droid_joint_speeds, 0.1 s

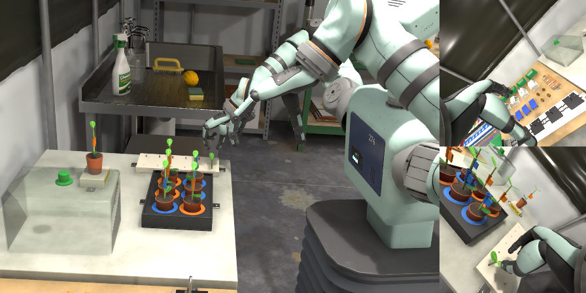R joints 39 119 -61 129 63 -28 67, 384 -433 97, 0 0 -100, 100 -3 0, 8, tips 12 24 104, 13 54 105, 6 36 62. L joints 111 97 -56 113 139 -116 84, 409 303 434, 0 0 -100, -100 0 0, 81, tips 13 10 103, 18 -89 104, 3 -90 105. Torso joints 242. Base. Camera 584 955 704, -14 -91 -40, -99 13 7

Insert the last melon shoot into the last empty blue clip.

[-0.02, -0.11, -0.07, -0.04, -0.26, 0.00, 0.18, 0.89, 0.000, 0.000, 0.000, 0.000, 0.000, 0.000, 0.000, 0.000, 0.000, 0.00, 0.00, 0.00, 0.00, 0.00, 0.00, 0.00, 0.00, 0.000, 0.000, 0.000, 0.000, 0.000, 0.000, 0.000, 0.000, 0.000, 0.000, 0.000, 0.000, 0.00]
